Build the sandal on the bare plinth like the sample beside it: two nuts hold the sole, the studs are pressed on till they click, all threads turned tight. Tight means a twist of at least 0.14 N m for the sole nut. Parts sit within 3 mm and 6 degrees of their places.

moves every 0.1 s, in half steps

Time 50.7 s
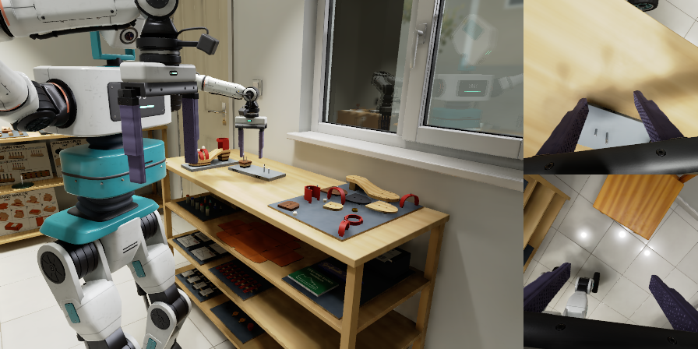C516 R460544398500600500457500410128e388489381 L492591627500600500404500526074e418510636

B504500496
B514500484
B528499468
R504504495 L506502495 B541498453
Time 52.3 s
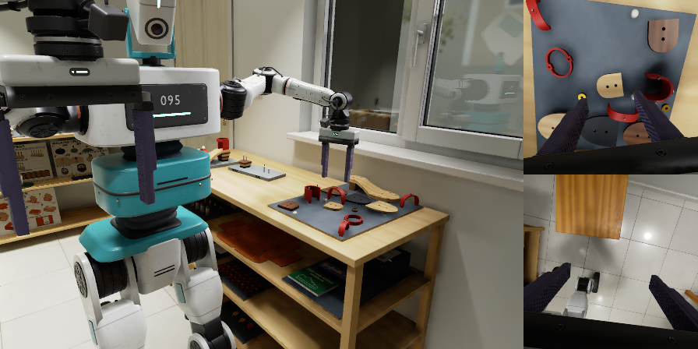C516 R450544350500600500426500433128e377489362 L568591548500600500421500561074e504510584

hold
hold
L500504500
L503528500
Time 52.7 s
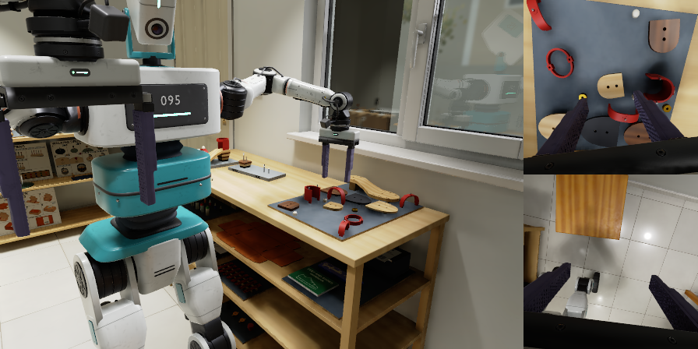C516 R450544349500600500426500433128e377489362 L568592548500600500421500561074e504510584

L504556498
L503574500500502500500
L503576500
L500562500e516512495
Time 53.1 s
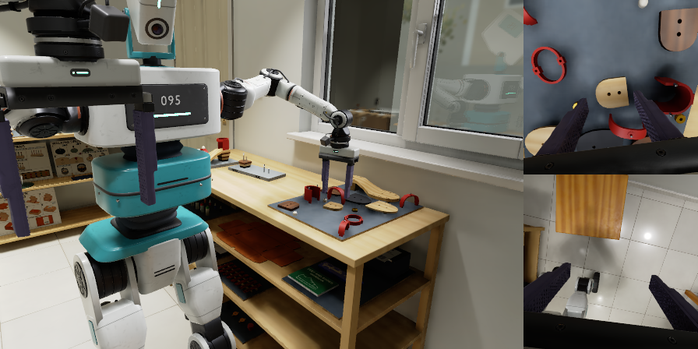C516 R450544349500600500426500433128e377489362 L568608547500600500422500562074e508511583

L500542500
L500522500
hold
hold
hold
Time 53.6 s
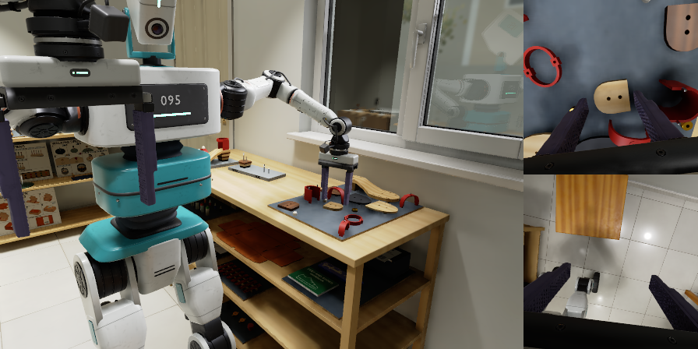C516 R450544349500600500426500433128e377489362 L568612547500600500422500562074e510512582

hold
L500514500
L500528500
L502532501
